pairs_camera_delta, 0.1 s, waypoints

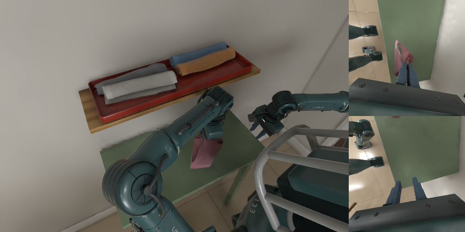R 341 69 850, -11 56 82, -44 -77 46, 30. L 103 61 711, -6 48 87, -20 -86 46, 4. Base. Camera 836, -1 -67 -75

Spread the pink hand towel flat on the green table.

R: position x=+0 y=+1 z=+0 | L: position x=+6 y=-1 z=+8 rotation rx=-0.1 ry=+0.2 rz=+0.5 grip=-1 | base forward=+0 left=+0 turn_left=+0.0
